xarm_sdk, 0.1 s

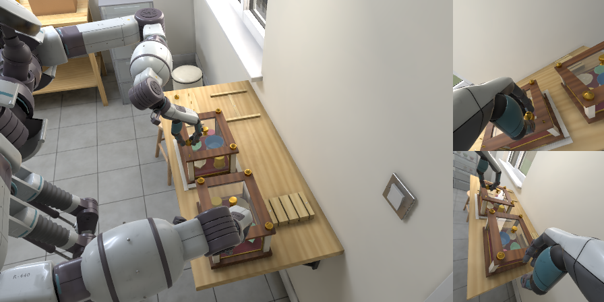R 626 -560 236, 0 -1 -100, 71 71 0, 27, tips 21 34 153, 34 82 154, 8 81 154. L 582 -96 209, 0 0 -100, -99 -14 0, 16, tips 21 -41 153, 34 -78 154, 9 -77 154. Base. Camera 474 -1040 1067, 19 69 -70, 97 -25 1
right.set_servo_cartesian([626.4, -560.3, 236.3, -179.7, 0.4, 135.2])
right.set_gripper_position(195)
right.move_thumb(21.0, 33.8, 152.8)
right.move_index(34.1, 81.8, 154.3)
right.move_middle(8.3, 81.3, 153.8)
left.set_servo_cartesian([581.6, -96.1, 208.6, 179.8, 0.0, -81.9])
left.set_gripper_position(116)
left.move_thumb(21.4, -40.8, 153.0)
left.move_index(33.8, -77.5, 154.3)
left.move_middle(9.3, -77.5, 154.1)
base.move(0.0, 0.0, 0.0)

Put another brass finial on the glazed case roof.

right.set_servo_cartesian([626.3, -560.0, 236.5, -179.8, 0.4, 135.2])
right.set_gripper_position(192)
right.move_thumb(20.6, 33.7, 152.9)
right.move_index(34.1, 81.0, 154.3)
right.move_middle(8.3, 81.4, 153.7)
left.set_servo_cartesian([580.5, -115.7, 187.8, 180.0, -0.1, -79.1])
left.set_gripper_position(10)
left.move_thumb(22.1, -48.9, 150.8)
left.move_index(32.9, -73.2, 153.1)
left.move_middle(8.3, -72.5, 152.1)
base.move(0.2, 0.0, 0.0)
